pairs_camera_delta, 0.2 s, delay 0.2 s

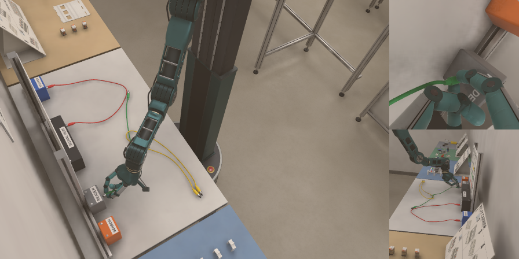R -334 248 1415, -69 66 29, -49 -13 -86, 19, tips 0 29 106, 11 6 155, -11 6 155. Base. Camera 2256, 10 -54 -84

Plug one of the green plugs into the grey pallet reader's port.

position x=-2 y=+1 z=-1 rotation rx=-0.1 ry=-0.1 rz=+0.0 grip=+9 thumb thumb_x=+0 thumb_y=+0 thumb_z=-2 index index_x=+6 index_y=+3 index_z=+0 middle middle_x=-6 middle_y=+3 middle_z=+0 | base forward=+0 left=+0 turn_left=+0.0
